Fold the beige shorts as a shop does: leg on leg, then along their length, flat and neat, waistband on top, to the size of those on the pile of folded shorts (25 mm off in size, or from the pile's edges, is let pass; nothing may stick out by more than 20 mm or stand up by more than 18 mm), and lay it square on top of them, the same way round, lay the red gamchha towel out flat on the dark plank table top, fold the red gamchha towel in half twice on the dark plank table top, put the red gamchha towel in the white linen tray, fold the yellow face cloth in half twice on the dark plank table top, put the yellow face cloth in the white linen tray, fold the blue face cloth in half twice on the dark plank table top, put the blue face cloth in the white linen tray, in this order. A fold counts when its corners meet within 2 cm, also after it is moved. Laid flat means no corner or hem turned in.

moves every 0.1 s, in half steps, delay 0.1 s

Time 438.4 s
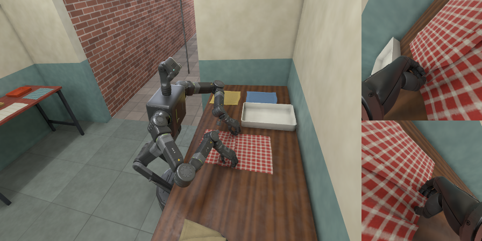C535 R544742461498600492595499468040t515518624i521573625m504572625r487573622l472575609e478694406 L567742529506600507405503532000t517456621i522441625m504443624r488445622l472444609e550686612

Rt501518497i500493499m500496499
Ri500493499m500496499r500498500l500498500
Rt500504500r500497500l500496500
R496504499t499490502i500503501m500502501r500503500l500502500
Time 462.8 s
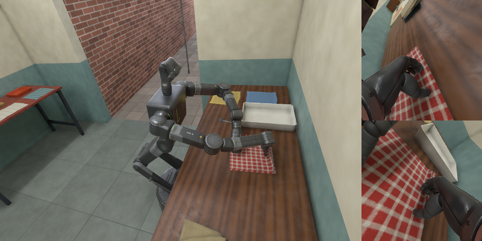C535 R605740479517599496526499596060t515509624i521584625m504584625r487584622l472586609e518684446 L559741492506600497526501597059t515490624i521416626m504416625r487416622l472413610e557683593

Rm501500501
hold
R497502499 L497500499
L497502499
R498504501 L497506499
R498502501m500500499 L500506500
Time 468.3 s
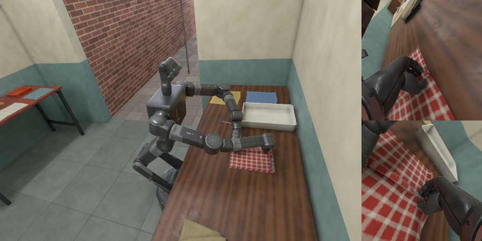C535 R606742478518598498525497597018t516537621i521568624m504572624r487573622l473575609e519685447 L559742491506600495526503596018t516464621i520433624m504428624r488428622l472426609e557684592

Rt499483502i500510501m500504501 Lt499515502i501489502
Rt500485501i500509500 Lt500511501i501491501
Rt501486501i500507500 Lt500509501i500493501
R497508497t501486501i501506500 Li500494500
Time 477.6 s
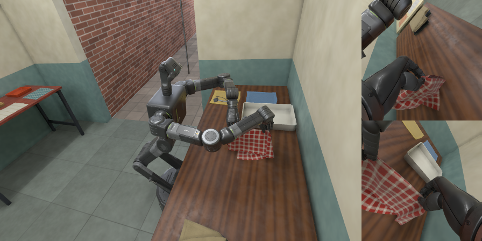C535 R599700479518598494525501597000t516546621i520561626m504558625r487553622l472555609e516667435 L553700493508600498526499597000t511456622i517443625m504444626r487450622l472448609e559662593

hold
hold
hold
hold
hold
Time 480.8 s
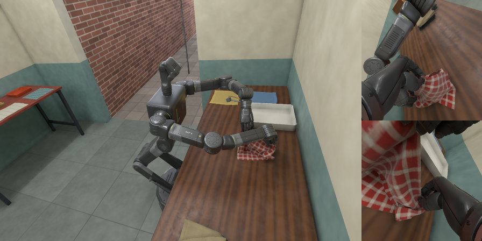C535 R608726475523597493526500597000t517546621i521560626m504559625r487555622l472557609e518678441 L572698487508600498526499597000t511456622i517443625m504444626r487449622l472448609e560662584

R495496497t498481503i500506500m501507500r500509500l500508500
R496496495t499490502i500503501m500502501r500503500l500504500
R496496493t500491500i500507500m500507500r500507500l500507500
R496494493502500499500t500499500i500501500m500501500r500502500l500502500
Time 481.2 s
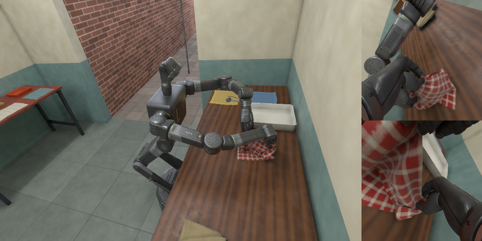C535 R608726475523597493526500597020t515529625i521564626m504564626r487564622l472566609e518678441 L572698487509600497526500597000t511456622i517443625m504444626r487450622l472448609e560663585

R494492494t500494500i500506500m500506500r500506500l500507500
R493490492t500499500i500502500m500502500r500501500l500502500
R492478488501502502500t500494500i500507500m500507500r500506500l500507500
R491462484501504502500t500499500i500501500m500501500r500501500l500501500 L501496502
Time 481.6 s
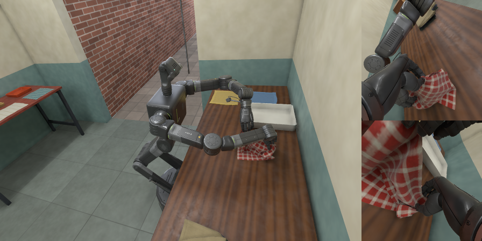C535 R607725473524597494526499597029t515525624i521569626m504569625r487569622l472571609e517678439 L572698487509600497526500597000t511456622i517443625m504444626r487450622l472448609e560663585

R485440480501506502500t500494500i500506500m500506500r500506500l500506500 L503494501
R479428473501510504500t500498500i500501500m500501500r500502500l500501500 L503492501
R477434469502512506500t500493500i500506500m500506500r500507500l500506500 L504490501
R475450468502516506500t500498500i500501500m500501500r500501500l500501500 L506490500
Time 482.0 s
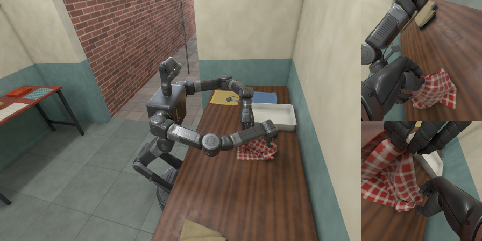C535 R605713469521598494531499595038t515521624i521573626m504573625r487574622l472576609e515674434 L573698487509600497526500597000t511456622i517443625m504444626r487450622l472448609e560663585

R473468469501518504500t500495500i500505500m500505500r500504500l500505500e478484459 L510492499500498500500
R470478466501520504500t500499500i500501500m500501500r500501500l500501500e471488455 L513492500500496500500
R465484465502522506500t500496500i500504500m500504500r500504500l500504500e466492454 L517490501500494500500
R463482464504524505500t501498500i500501500m500501500r500502500l500501500 L519490500499492498500
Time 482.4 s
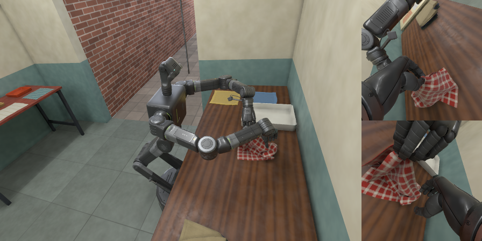C535 R599708462517598492543500590046t514516624i521577626m504578626r487578622l472580609e510671426 L575696487509600498524500597000t511456622i517443625m504444626r487450622l472448609e560662584

R461486464503526503500t501496500i500503500m500503500r500503500l500503500 L521492500499490498500
R461488464501528504500t500498500 L523492499499490498500
R462492466501528504500t500498500i500503500m500502500r500502500l500502500 L525492498499490498500
R465492469503528503500t500498500m500502500l500502500 L525494498499490498500
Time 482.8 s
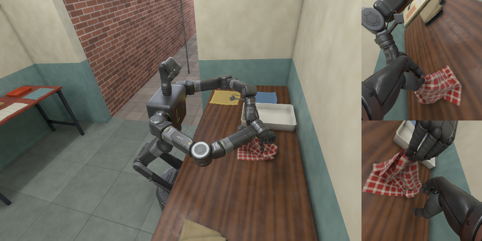C535 R592705455513599491558500581053t515513624i521580626m504581626r487581622l472583609e502670416 L580695486510600498518500598000t511456622i517443625m504444626r487450622l472448609e560661584

R466494473503526503500r501501500 L525496500499490498500
R469496476503526503500r501502500 L523498499499492498500
R470498478501526504500r500501500 L523498499499492496500e500492494
R470500478501526502500t500499500i500501500m500501500r500501500 L525500498499494496500
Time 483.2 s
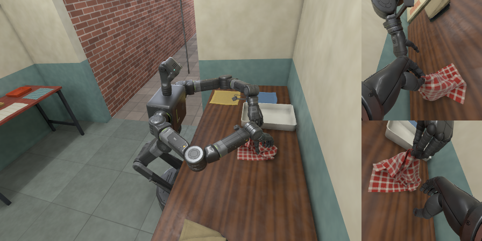C535 R586705449509599491572499569056t515511624i521582626m504582626r488583622l472585609e495670409 L585695486511599498512500599000t511456622i517443625m504444626r487450622l472448609e560661582

R470500478503524501500 L525502500499492496500
R470502480503524501500t500499500i500501500m500501500r500501500l501501500 L525504498499492498500
R471502482503524501500 L527506498501492496500
R472502484501524502500e471492482 L527506498501492496500
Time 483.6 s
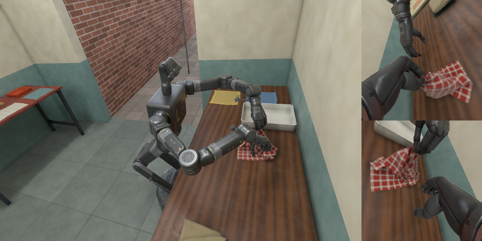C535 R580705445507599491583499556057t515511624i521583626m504583626r488584622l473586609e488669405 L590696485513599499506501600000t511456622i517443625m504444626r487450622l472448609e560660581

R472502484503526501500e474490483 L528508497499492496500
R473502488503526501500t500499500i500501500m500501500r500501500 L528508495499492496500
R474504490503524501500 L528512495501492496500
R472504492501524502500 L530512495500490494500
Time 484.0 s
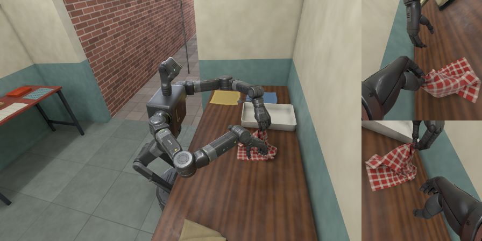C535 R575706441505600492592499540058t515510624i521583626m504584625r488584622l473586609e482668401 L596698484515599499501500600000t511456622i517443625m504444626r487450622l472448609e561661579

R473506494501524502500 L529516493500488494500
R473508496500524500500 L531520492498488494500
R475512500500524500500 L531532492500488494500
R473518500500524500500 L535544491500486494500
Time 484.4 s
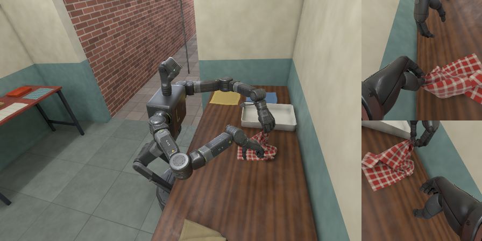C535 R570708440503600492597499525059t515510624i521584626m504584625r488585622l473586609e478668399 L603702482519598501493501600000t511456622i517443625m504444626r487450622l472448609e560662576

R473522502500524500500 L536556488500484494500e498516473
R473524502500524500500 L537560490500482494500
R478520503498520501500 L529552491500486494500
R485516505498514501500 L522542495501488496500
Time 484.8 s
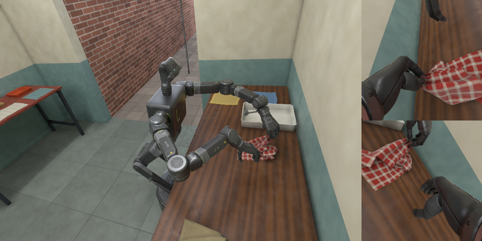C535 R565713440501600492600499508059t515510624i521584626m504584625r488585622l473586609e474670398 L610713480522597504483500598000t512456622i517443625m504444626r487450622l472448609e560665571

R491508505500508500500 L512522498
hold
R499498503500500500500 L499498503499500498500
hold
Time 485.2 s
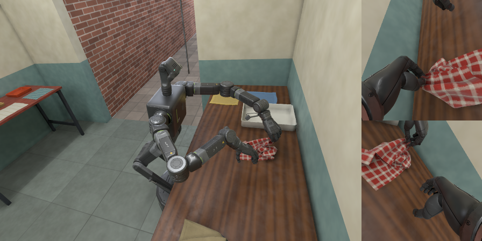C535 R563715440501600492600499503059t515510624i521584626m504584625r488585622l473586609e474671398 L613717479523597505479500598000t512456622i517443625m504444626r487450622l472448609e560668568

hold
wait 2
R499496504 L499496504
hold
hold
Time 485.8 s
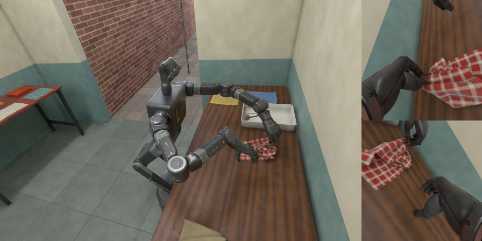C535 R563715440501600491600500504059t515510624i521584626m504584625r488585622l473586609e474671398 L613717479524597505479500598000t512456622i517443625m504444626r487450622l472448609e560668568

hold
L502500499499500496500
L508502498497498490500
L513506494496498487500
L518508492493496483500
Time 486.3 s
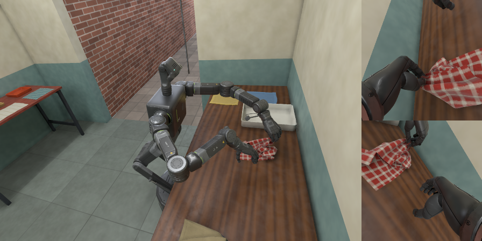C535 R563715440501600491600499504059t515510624i521584626m504584625r488585622l473586609e474671398 L614718479526596504479502598000t512456622i517443625m504444626r487450622l472448609e560668569

L522510491492496482500
L522510491491496480500
L522508491491496480500
L522508489493496479500
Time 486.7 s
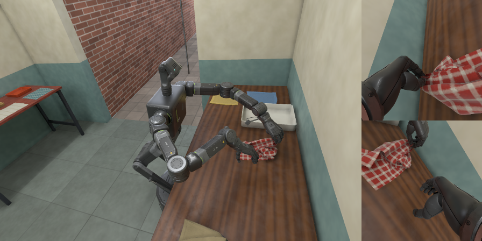C535 R563715440501600491600500504059t515510624i521584626m504584625r488585622l473586609e474671398 L618720476538593501477509597000t512456622i517443625m504444626r487450622l472448609e559670569

L522510489493496479500
L522510489491496480500
R499498503 L522510491491496480500
L522508491491496480500
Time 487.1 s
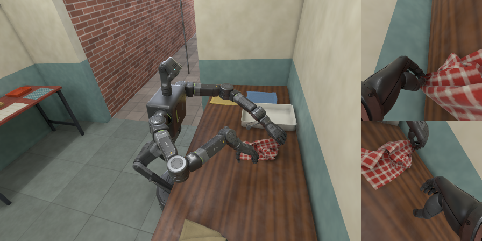C535 R563715440501600491600499504059t515510624i521584626m504584625r488585622l473586609e474671398 L623722474550587497476517596000t512456622i517443625m504444626r487450622l472448609e559673567

L517508493494496483500i503521491
L513504496496498487500
hold
L503500501
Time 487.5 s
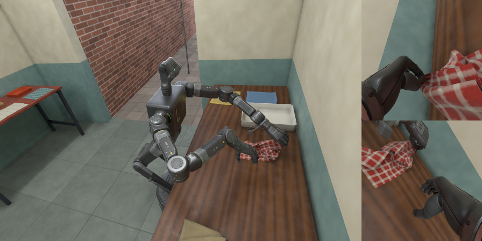C535 R563715440501600491600500504059t515510624i521584626m504584625r488585622l473586609e474671398 L628723472560580495476523594000t511456622i516443625m504444626r487450622l472448609e558677566

hold
hold
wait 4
L499510503500498500500
L499526503e496512493
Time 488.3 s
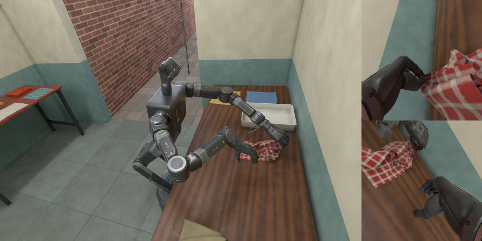C535 R563715440501600491600500504059t515510624i521584626m504584625r488585622l473586609e474671398 L628724471560580495476524594000t511456622i517443625m504444626r487450622l472448609e558677565

L499540503e494520489
L499542503e492522490
L499530503e492518494
Le495508497
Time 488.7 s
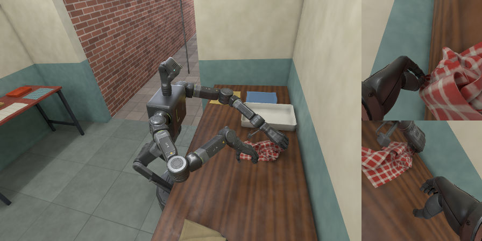C535 R563715440501600491600500504059t515510624i521584626m504584625r488585622l473586609e474671398 L628731471560580496476524594000t511456622i517443625m504444626r487450622l472448609e557681564

Lt506480491i503516493m500508496r500499500l500498500
Lt505496498i503507497m500502498r500495500l500495500
Lt503509502i503498499m500497499r501493500l500490500
Lt503511503i502496500m501496500r500492499l500492500
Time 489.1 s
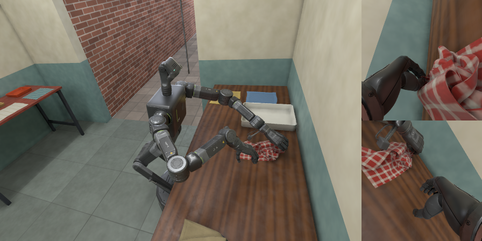C535 R563715440501600491600499504059t515510624i521584626m504584625r488585622l473586609e474671398 L628732471560580495476524594000t512456622i520444625m503443626r487448622l472446609e557682563

Lt503512503i501495501r500494500l500494500
Lt501507501i501496500m500497500r500495500l500497500
Lt500506500i500495500m500495500r500494500l500495500
Lt499503500
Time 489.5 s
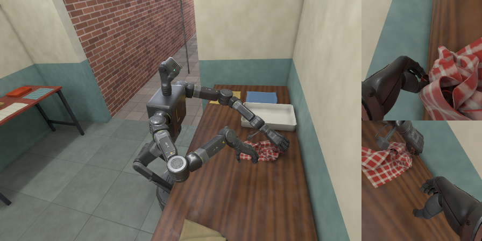C535 R563715440501600491600500504059t515510624i521584626m504584625r488585622l473586609e474671398 L628732471560580495476524594014t516468625i521439625m504439625r488439622l472437609e557682563

Lr500497500l500497500
L499496503t500502500i500498500m500498500r500498500l500497500
Lt500505500i500495500m500495500r500494500l500494500
hold
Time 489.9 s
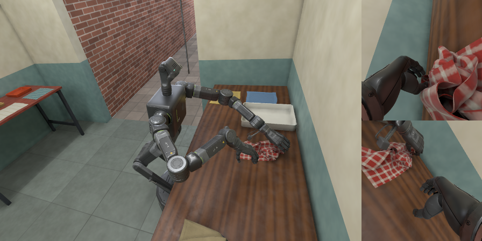C535 R563715440501600491600500504059t515510624i521584626m504584625r488585622l473586609e474671398 L628732471560580495475524594023t515472625i521434625m504434625r488434621l472432609e557682563

hold
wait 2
Lt500502500i500498500m500498500r500499500l500499500
L497496503t500507500i500493500m500493500r500494500l500494500
Li500494500m500494500l500494500
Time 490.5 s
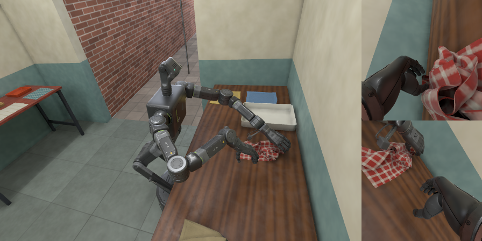C535 R563715440501600491600500504059t515510624i521584626m504584625r488585622l473586609e474671398 L628732471560580496475524594033t515477625i521429625m504429625r487428621l472427609e557682563

hold
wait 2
Lt500501500i500498500m500498500r500498500l500498500
L499496503t500503500i500496500m500496500r500496500l500496500
Lm500497500r500497500
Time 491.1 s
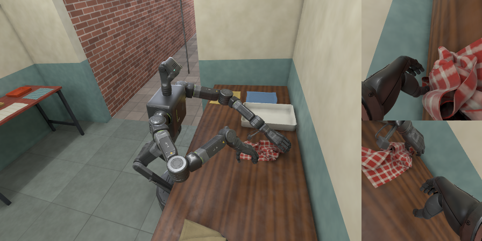C535 R563715440501600491600500504059t515510624i521584626m504584625r488585622l473586609e474671398 L628732472560580495475524594045t515483625i521423625m504423625r487422621l472420609e557682564

hold
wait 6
L497480503t500502500i500499500m500499500r500499500l500499500
L497458505498500501500m500498500r500498500l500498500
L495432510t500503500i500497500m500497500r500497500l500497500
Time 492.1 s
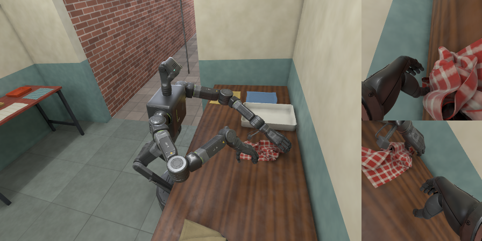C535 R563715440501600491600500504059t515510624i521584626m504584625r488585622l473586609e474671398 L628731471560580496476524594050t515486625i521420625m504420625r487420621l472417609e557681564

L490420514i500498500
L487426517t500503500i500497500m500498500r500497500l500498500e510458530
L483442520r500498500e508466531
R499498504 L482468523498500501500m500499500e505482530
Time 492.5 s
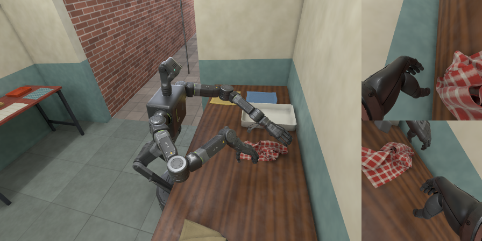C535 R563715440501600491600499504059t515510624i521584626m504584625r488585622l473586609e474671398 L627717473560580495475525594056t514489625i521417625m504417625r487417621l472414609e559674569

R500500506 L478486524499498503500
R502502512500502500500 L475494527497496503500
R503506516 L468498529496494506500
R506508523500504500500 L463498535492490509500
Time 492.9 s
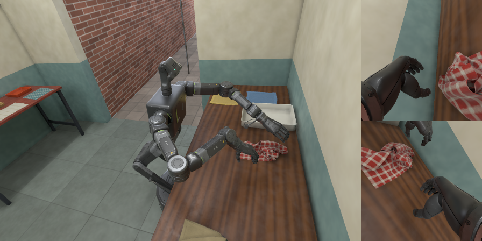C535 R564715441501600492600500503059t515510624i521584626m504584625r488585622l473586609e475671398 L623713478559580495474525593059t514490625i521416625m504416625r487416621l472413609e560672576

R507510527498506501500 L458500539492488513500
R509514533498506501500 L453500543490486516500
R510516537500506500500 L447502544490484516500
R511518541500508500500 L442504548489482518500e493512551
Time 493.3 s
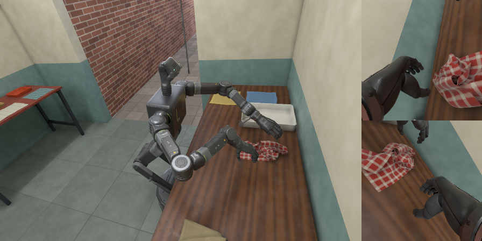C535 R565718446500600491600500500059t515510624i521584626m504584625r488585622l473586609e479673400 L615714485554584494465528589059t514490625i521416625m504416625r487416621l472413609e559675585

R512520544500508500500 L439504551488480521500
R514524550500508500500e545512528 L434506555487478523500
R517524551500510500500e545512529 L428510557487478523500
R518526555500510500500e547514533 L425512560485476524500
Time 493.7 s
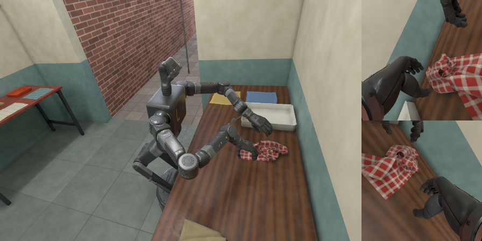C535 R568722454499600491600500495059t515510624i521584626m504584625r488585622l473586609e486675404 L603715494543590493450530581059t514490625i521416625m504416625r487415621l472413609e558678596

R516526556500510500500 L424514563485476526500
R514524548500508500500 L435512553487478523500
R510518537499508498500 L450510539491482518500
R504510520 L471504522495490510500
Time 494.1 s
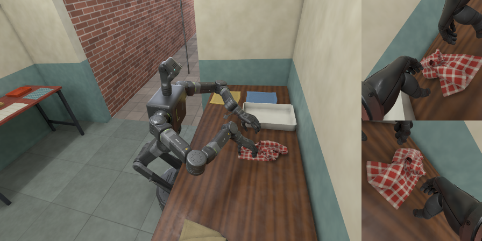C535 R571727464499600492599500488059t515510624i521584626m504584625r488585622l473586609e495679411 L588718506529595489433528569059t514490625i521416625m504416625r487415621l472413609e553683607

hold
hold
hold
hold
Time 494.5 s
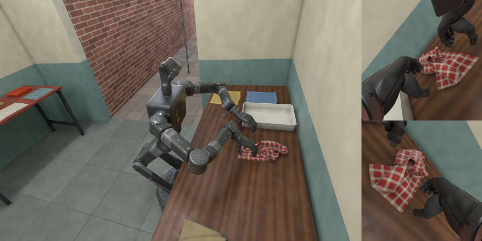C535 R572729467499600491599500486059t515510624i521584626m504584625r488585622l473586609e497680413 L584719509525596488429527565059t514490625i521416625m504416625r487415621l472413609e552684610

hold
hold
R497496499 L497498499
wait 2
L497498499
hold
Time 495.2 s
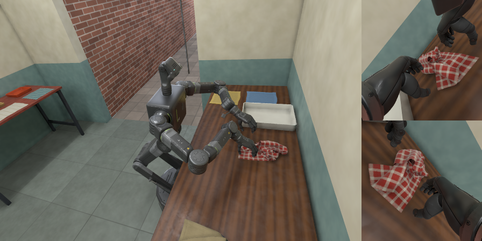C535 R572729467499600491599500486059t515510624i521584626m504584625r488585622l473586609e497680413 L584719508525596488429526565059t514490625i521416625m504416625r487415621l472413609e552684609

hold
L503506491497506499500
L506514481497512497500
L509526470494518494500
L511534463494520494500e500514487
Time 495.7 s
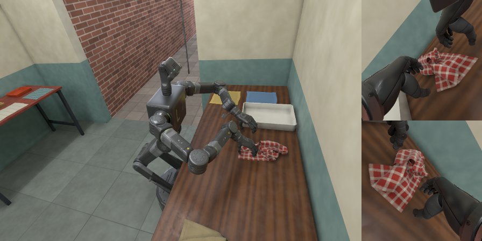C535 R572729467499600491599500486059t515510624i521584626m504584625r488585622l473586609e497680413 L585720506526596486432528567059t514490625i521416625m504416625r487415621l472413609e552685609

L510540465494518494500
L507542468494516496500
L499548477
L497546484497504499500
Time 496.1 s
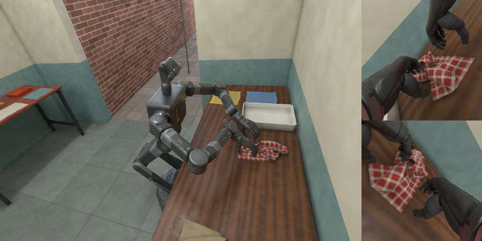C535 R572729467499600491599500486059t515510624i521584626m504584625r488585622l473586609e497680413 L587728499527594480442533574059t514490625i521416625m504416625r487415621l472413609e552688606

L497542490
L496530493499500498500
L497516497
L497504499
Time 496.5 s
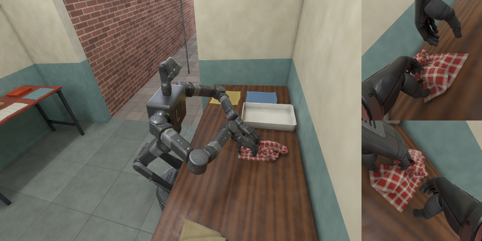C535 R572729467499600491599500486059t515510624i521584626m504584625r488585622l473586609e497680413 L587737496527594478443534575059t514490625i521416625m504416625r487415621l472413609e551694604

hold
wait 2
L500500500
L500502500
L500504500
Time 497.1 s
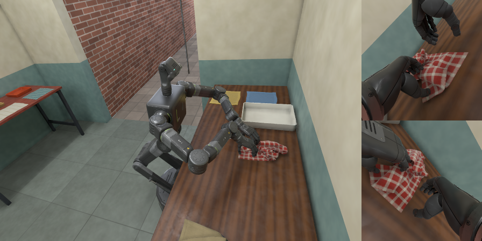C535 R572729467499600491599500486059t515510624i521584626m504584625r488585622l473586609e497680413 L587738496527594478443534575059t514490625i521416625m504416625r487415621l472413609e550694604

hold
L500502500
L500504500t501500500
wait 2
Lt501501499
L500504500
hold
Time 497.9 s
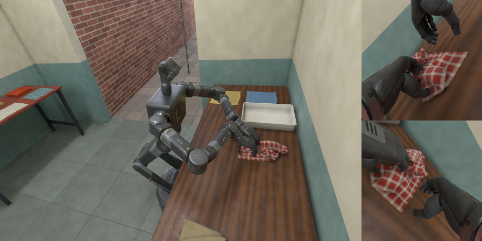C535 R572729467499600491599500486059t515510624i521584626m504584625r488585622l473586609e497680413 L587738496527594479443534575058t515490624i521416625m504416625r487415621l472413609e550695603

Lt501501500
hold
Lt501501501
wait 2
Lt502501501
L496504508
L492504520
L486506530
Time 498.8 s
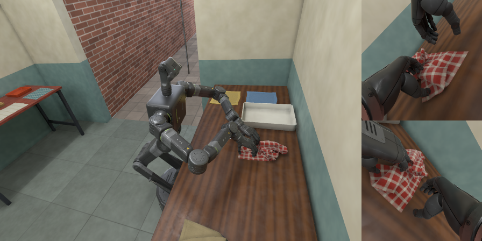C535 R572729467499600491599500486059t515510624i521584626m504584625r488585622l473586609e497680413 L587738497527594478443534575057t515488625i521416625m504416625r487415621l472413609e550695603

L486508534
L485510537t500505500
L486512536t500507499
L486512536t499509499
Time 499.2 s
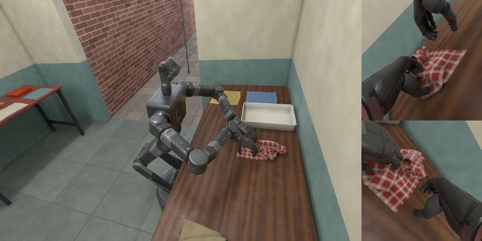C535 R572729467499600491599500486059t515510624i521584626m504584625r488585622l473586609e497680413 L585739502528594478443534575053t516484625i521416625m504416625r487415621l472413609e548695609

L487512538t499511500
L485514538t498512500
L485516538t498514500
L485516538t499515500
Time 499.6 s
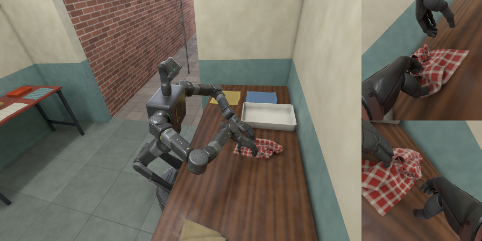C535 R572729467499600492599500486059t515510624i521584626m504584625r488585622l473586609e497680413 L583739509528593478443535575052t516484624i521416625m504416625r487415621l472413609e545694615

L486516540t499517500
L484518541t499518500
L484518541t499519500
L483518539t500521500
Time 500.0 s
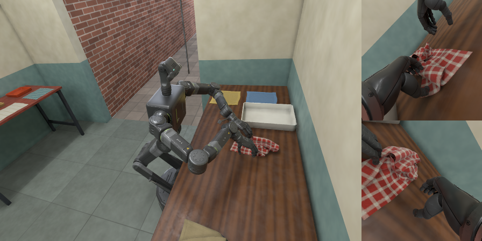C535 R572729467499600492599500486059t515510624i521584626m504584625r488585622l473586609e497680413 L580739515528593478444535575052t515484623i521416625m504416625r487415621l472413609e542693621

L486518540t500522500
L484520541t501523500
L484520543t501522499
L484522543t501523499
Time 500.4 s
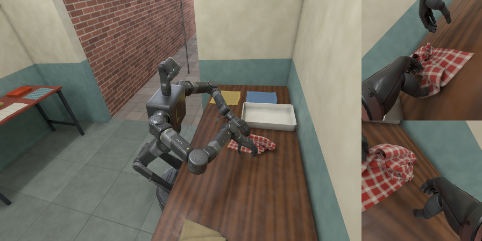C535 R572729467499600492599500486059t515510624i521584626m504584625r488585622l473586609e497680413 L578739521528593478444535575054t514485624i521416625m504416625r487415621l472413609e539692627

L484522543t502523498
L486522536t501517499i500501500r500502500l501502500
Lt501503500i500504500m500502500r500506500l501506500
L495522512t501494500i499507500m500504500
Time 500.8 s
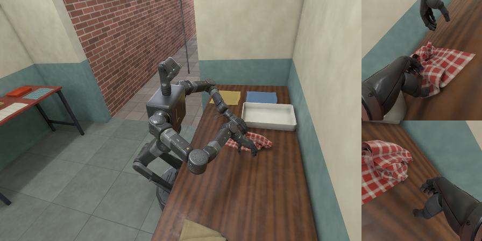C535 R572729467499600492599500486059t515510624i521584626m504584625r488585622l473586609e497680413 L576739527528594478444534575054t515485624i521416625m504416625r487417621l473415609e535690633

Lt500492499i499509499m500506499r500505500l500505500
Lt500496500m500506499r500506500l500506500
Li500505500m500506500r500508500l500507500
Li500503500m500505500r500507500l500506500
